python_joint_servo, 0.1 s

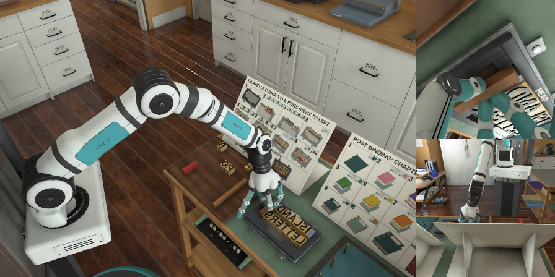R joints -3 54 86 -28 40 93, 679 -43 46, 7 -30 -95, 37 -88 31, 12, tips 0 -14 147, 104 -34 137, 8 11 147, -8 11 147, -108 -35 133. Torso joints 727. Base. Camera 288 -684 1057, 21 70 -68, 94 -33 -5
arm.servo_j([-0.054, 0.944, 1.496, -0.496, 0.702, 1.618])
arm.gripper.move(0.012)
arm.move_thumb(0.000, -0.014, 0.147)
arm.move_index(0.104, -0.034, 0.137)
arm.move_middle(0.008, 0.011, 0.147)
arm.move_ring(-0.008, 0.011, 0.147)
arm.move_little(-0.108, -0.035, 0.133)
torso.move(0.727)
base.move(0.000, 0.000, 0.000)

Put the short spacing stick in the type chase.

arm.servo_j([-0.069, 0.952, 1.492, -0.547, 0.706, 1.673])
arm.gripper.move(0.000)
arm.move_thumb(0.000, -0.010, 0.145)
arm.move_index(0.104, -0.034, 0.136)
arm.move_middle(0.007, 0.009, 0.146)
arm.move_ring(-0.008, 0.008, 0.146)
arm.move_little(-0.108, -0.035, 0.134)
